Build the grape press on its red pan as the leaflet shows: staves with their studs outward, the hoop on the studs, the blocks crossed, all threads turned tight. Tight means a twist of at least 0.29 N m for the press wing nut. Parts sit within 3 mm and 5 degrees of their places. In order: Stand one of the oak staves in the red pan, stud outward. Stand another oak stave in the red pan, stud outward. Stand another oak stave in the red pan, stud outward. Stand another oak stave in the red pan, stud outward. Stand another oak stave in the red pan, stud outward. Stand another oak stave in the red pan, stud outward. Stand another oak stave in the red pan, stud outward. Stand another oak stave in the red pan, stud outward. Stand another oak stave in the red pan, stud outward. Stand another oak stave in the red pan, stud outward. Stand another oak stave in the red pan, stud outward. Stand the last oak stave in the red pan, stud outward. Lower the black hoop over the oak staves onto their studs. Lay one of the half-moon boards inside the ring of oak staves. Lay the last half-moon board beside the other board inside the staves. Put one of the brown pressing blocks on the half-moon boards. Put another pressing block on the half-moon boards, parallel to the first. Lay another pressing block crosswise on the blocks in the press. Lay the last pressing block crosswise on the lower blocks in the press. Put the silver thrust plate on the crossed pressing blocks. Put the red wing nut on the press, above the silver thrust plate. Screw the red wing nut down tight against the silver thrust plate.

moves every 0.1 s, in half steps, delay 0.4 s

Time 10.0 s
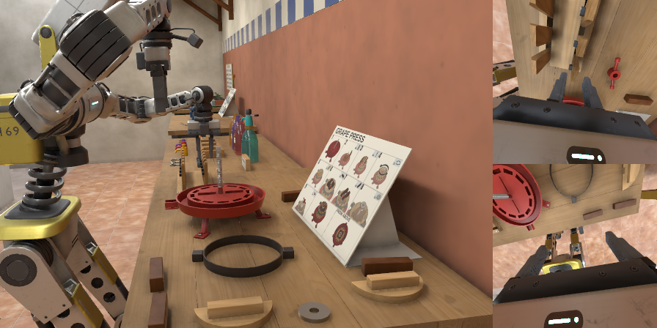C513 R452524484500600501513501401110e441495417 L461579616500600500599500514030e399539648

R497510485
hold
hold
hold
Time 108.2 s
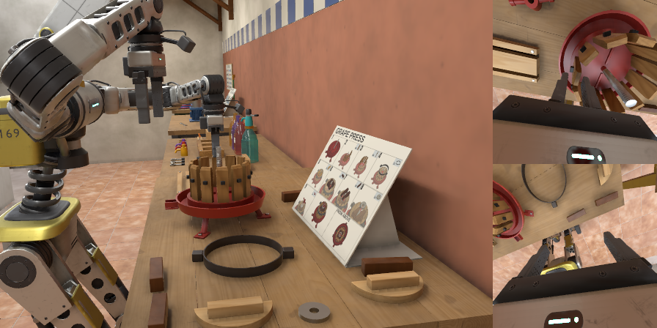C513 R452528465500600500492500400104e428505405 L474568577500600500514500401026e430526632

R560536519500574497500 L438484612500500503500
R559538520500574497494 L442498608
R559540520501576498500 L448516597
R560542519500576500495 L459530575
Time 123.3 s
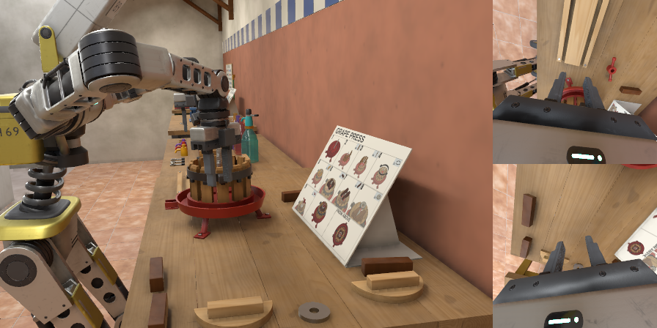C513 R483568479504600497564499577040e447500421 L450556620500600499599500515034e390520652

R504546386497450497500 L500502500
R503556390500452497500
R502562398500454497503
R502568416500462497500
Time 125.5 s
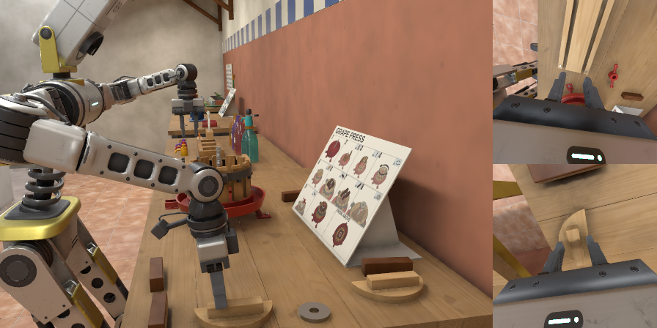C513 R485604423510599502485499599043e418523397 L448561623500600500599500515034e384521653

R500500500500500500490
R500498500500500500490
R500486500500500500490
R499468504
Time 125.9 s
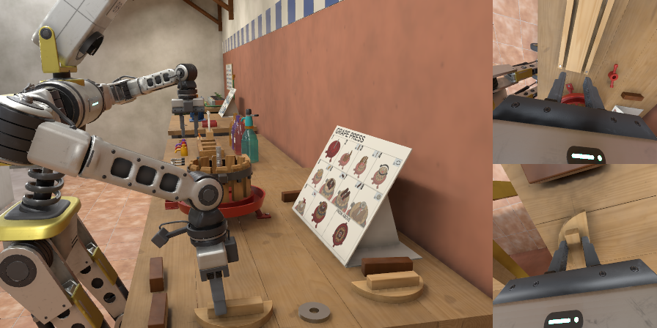C513 R485608423510599501486500599024e419523398 L448561623500600500599500515034e384521653

R497442519
R496420539
R496414564
R492418587
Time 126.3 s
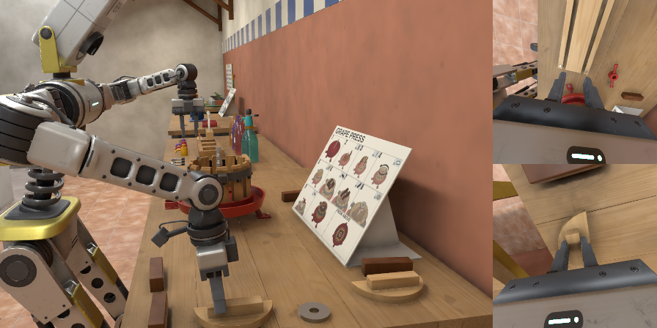C513 R485607423510599501486500599023e418523398 L448561623500600500599500515034e384521653

R491430604
R489440613
R489448616
R490454619
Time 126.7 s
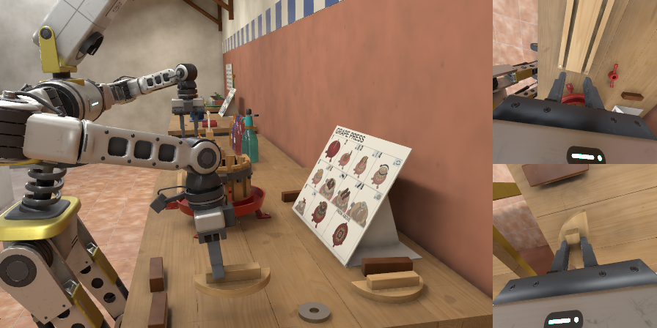C513 R484592431511599501486500599023e416522397 L448561623500600500599500515034e384521653

R490458622e577458551
R490462622e580454564
R488464620
R487464622
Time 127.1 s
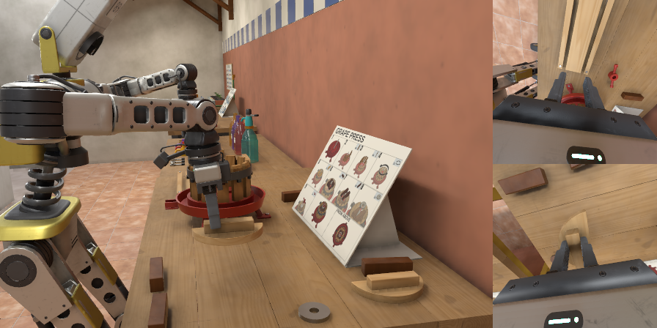C513 R481579454510599501486501599023e427516402 L448561623500600500599500515034e384521653

R489462623
R490462622e559460598
R490462622e549460603
R489462623e541466607
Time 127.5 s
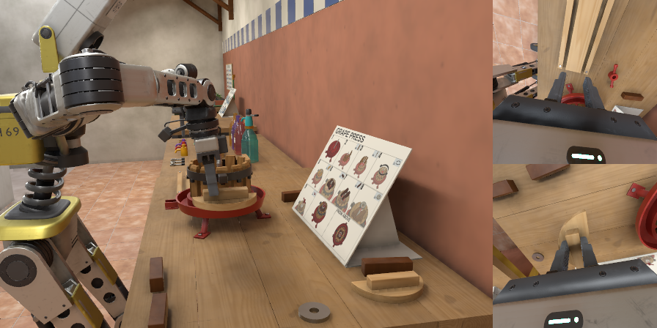C513 R479570480510599501486501599023e444507415 L448561623500600500599500515034e384521653

R487464622e533472611
R488466620e522476612
R489474613
R491486602
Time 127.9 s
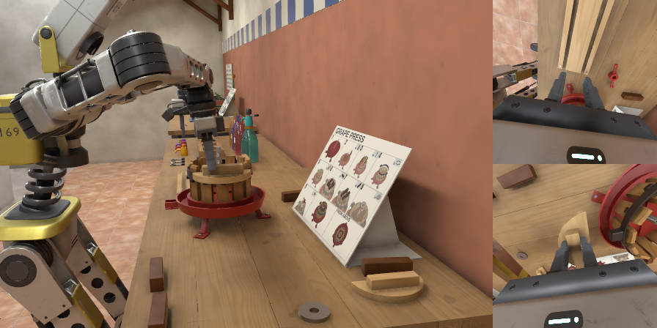C513 R476562507510599501486501599023e457499436 L448561623500600500599500515034e384521653

R494504576
R497518547
R501522521
R501516506
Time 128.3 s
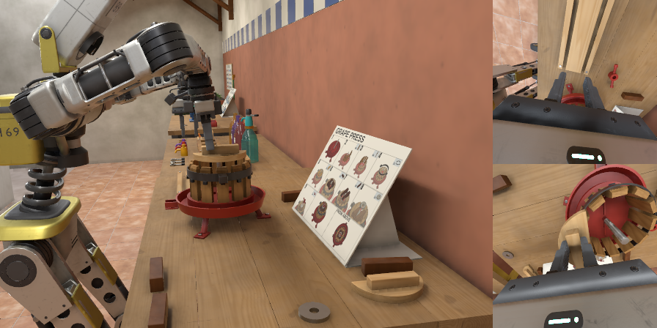C513 R474555533510600501486501599023e462494461 L448561623500600500599500515034e384521653

R500508500
hold
hold
R499504504501498498500
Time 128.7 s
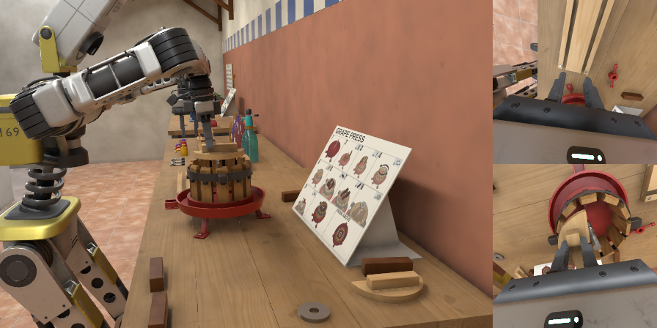C513 R473557544510599501486500599023e463495472 L448561623500600500599500515034e384521653

R498512506
R498524506
R498534506
R499544504
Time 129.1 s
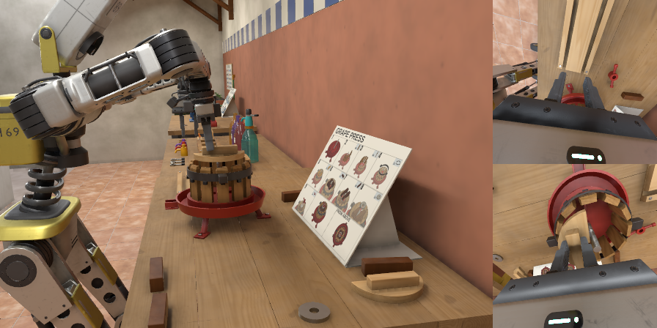C513 R473559545510599501486500599023e463496472 L448561623500600500599500515034e384521653

R500550500
R500554500
R500554500
R500554500
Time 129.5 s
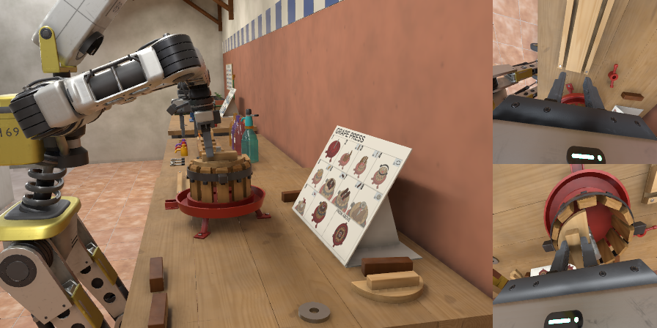C513 R472565546511599502485500599023e464498474 L448561623500600500599500515034e384521653

R498552499
R500546500
R500538500
R500526500
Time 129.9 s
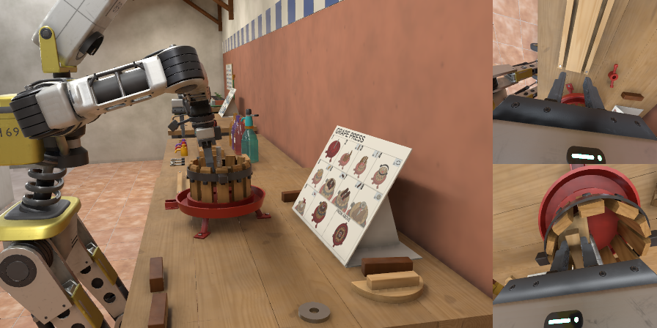C513 R472576546511599502485500599023e466504475 L448561623500600500599500515034e384521653

R500516500
hold
hold
R500502500500500500510
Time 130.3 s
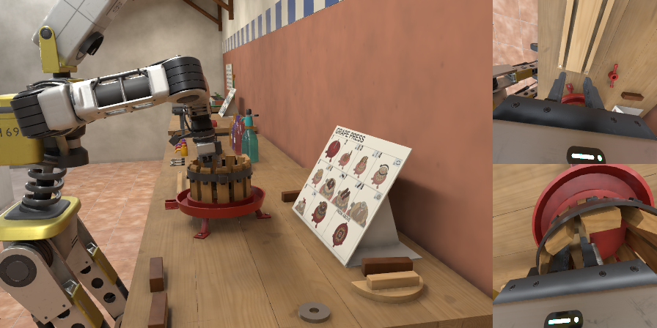C513 R472586546510599502485500599023e467509476 L448561623500600500599500515034e384521653

R500502500500500500505
R500498500
R500484500
R500466500
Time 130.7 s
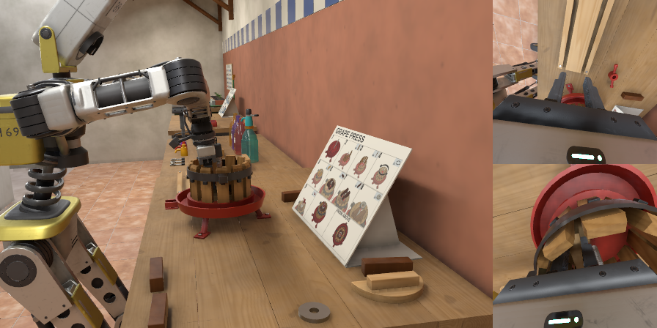C513 R472587546511599502485500599026e467510477 L448561623500600500599500515034e384521653

R500438500
R500414500e489450488
R500408500
R500414497
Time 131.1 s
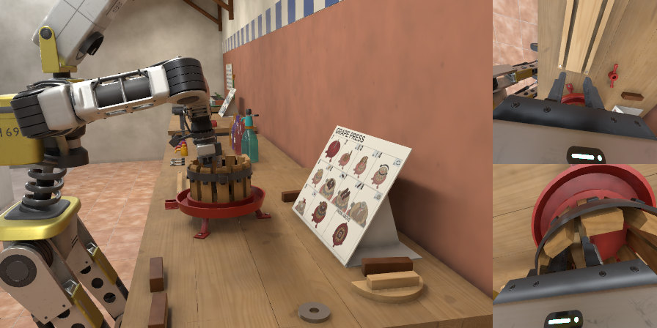C513 R472585546511599502485500599028e467509477 L448561623500600500599500515034e384521653

R503436487
R506456468
R510474435
R514486402
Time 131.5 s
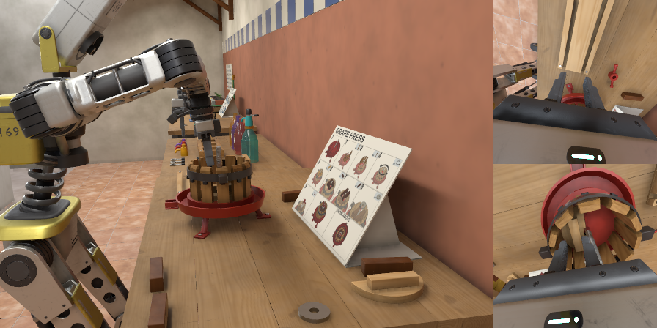C513 R472570546511599502485500599028e465500475 L448561623500600500599500515034e384521653

R516496381
R517500373
R517502373
R517502376e456514388
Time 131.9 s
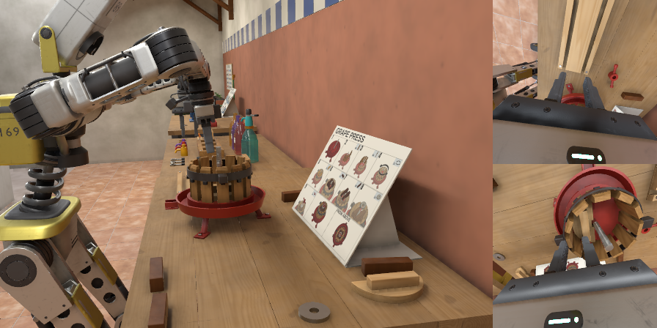C513 R474559536511599502485500599028e463496466 L448561623500600499599500515034e384521653

R516510383e451518399
R513518397e454524418
R510526425
R506528453
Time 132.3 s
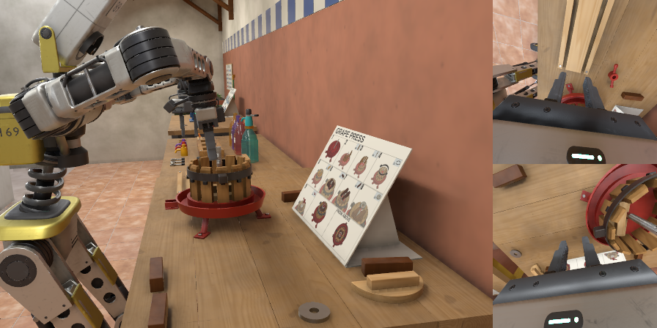C513 R477558512511599502485500599028e458498440 L448561623500600499599500515034e384521653

R504524477
R502518491
hold
hold
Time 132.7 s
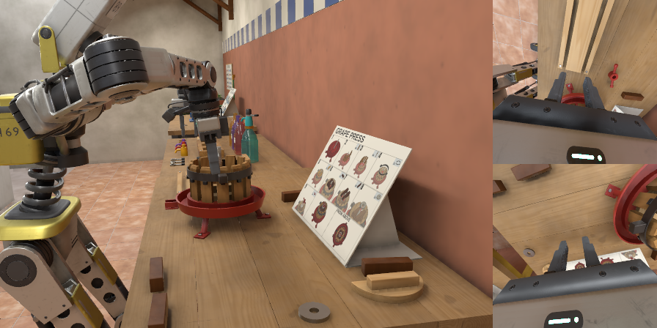C513 R480563489511599502485500599028e449502422 L448561623500600500599500515034e384521653

hold
R500504500 L500504500
R500516500e498516499 L500518500e500514500
R500534500e498534499 L500534500e500534500
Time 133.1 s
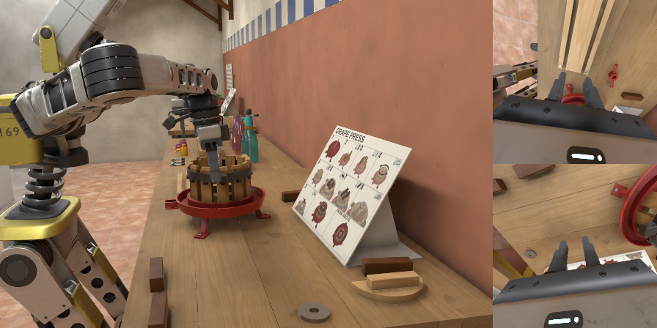C513 R480566487511599502485500599028e448505420 L448561623500600500599500515034e384521653

R500546500e500546500 L502546501e500546500
R500552500e500548500 L502552501e500546500
R500554500e500548500 L500554500e497546500
R500550500e500546500 L500548500e500546500
R500540500e498544499 L500538500e500544500
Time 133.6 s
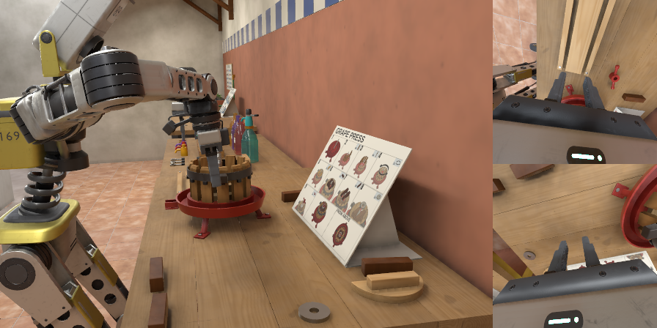C513 R480570487511599502485500599028e448508420 L448565623500600500599500515034e384524653

R500524500e498532499 L500524500e503536500
hold
hold
hold
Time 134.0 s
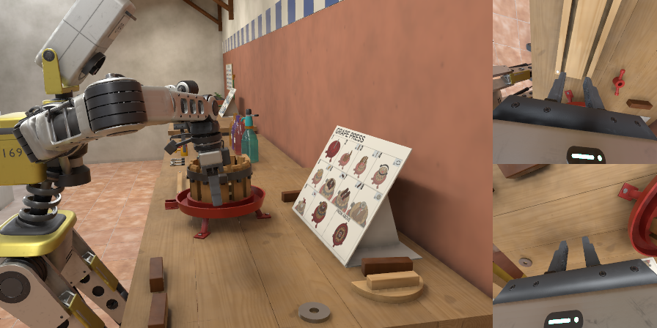C513 R480581487511599502485500599028e448519420 L448576623500600500599500515034e384535653

hold
hold
B501500503
B505500515
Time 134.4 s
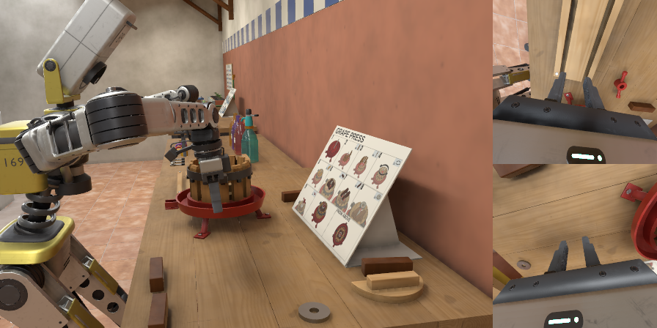C513 R480584487511599502485500599028e448523420 L448579623500600500599500515034e384539653

B510500532
R502502504 L500502503 B516501549
L499502502 B519501558
L499502502 B520501560
B518501554
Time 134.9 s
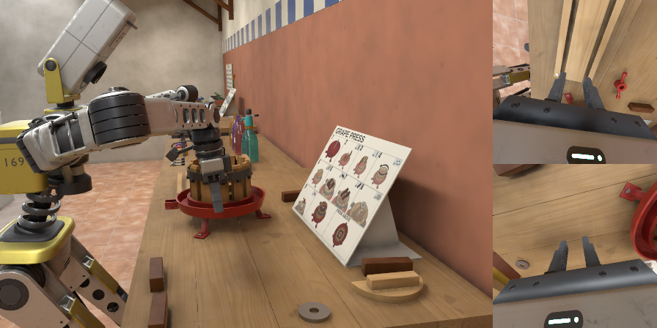C513 R481584489511599502483500599028e450523421 L447579624500600500599500517034e383539653

B514501542
B507500524
hold
R498498496 L501498498
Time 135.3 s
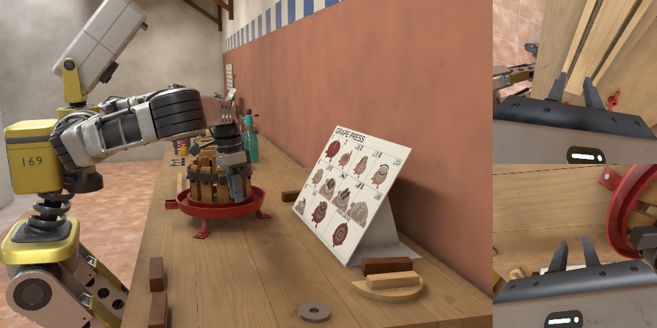C513 R493584509510599503468500595028e473523437 L437579636500600500595500533034e368539654

hold
hold
hold
hold
